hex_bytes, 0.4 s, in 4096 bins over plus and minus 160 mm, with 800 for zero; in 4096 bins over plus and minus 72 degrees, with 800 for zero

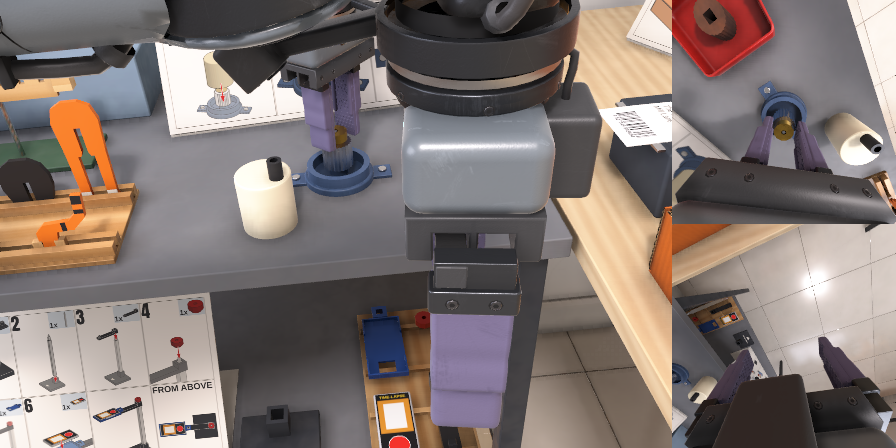R 42 230 227, 0 100 0, -12 0 -99, 94. L -30 346 634, 0 100 0, -63 0 -77, 32. Base. Camera 409, -5 60 80, 100 8 0

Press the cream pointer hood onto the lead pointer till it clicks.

8008008008008008000007FF8037DA8008007F7924800800800
